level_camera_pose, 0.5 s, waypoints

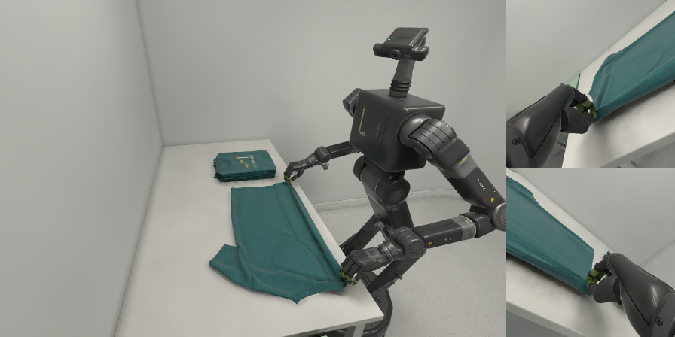R 202 741 1202, -40 91 -8, -90 -41 -17, 0, tips 13 50 120, 20 59 126, 3 61 127, -12 52 122, -27 54 109. L 321 741 600, -40 91 -8, 90 41 17, 0, tips 17 -50 120, 21 -62 127, 3 -55 124, -12 -51 122, -27 -53 109. Base. Camera 784, 0 48 88, 100 0 0
R550685550460591492410459483000t500500500i500500500m500500500r500500500l500500500 L580685400460591492590541517000t500500500i500500500m500500500r500500500l500500500 B500500500

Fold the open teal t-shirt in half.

R553688551460591492410459483000t507526483i500476489m501485493 L583688400t503473483i499527488m501509495
